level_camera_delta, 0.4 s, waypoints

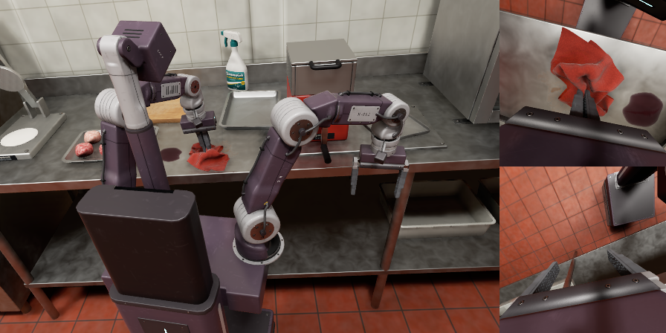R 314 689 770, 0 100 0, -98 0 18, 110. L -199 692 1040, 9 99 11, -100 9 1, 3. Camera 1610, -4 60 80, 100 7 0

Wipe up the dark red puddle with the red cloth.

R500500501500500500500 L480438510500500502502
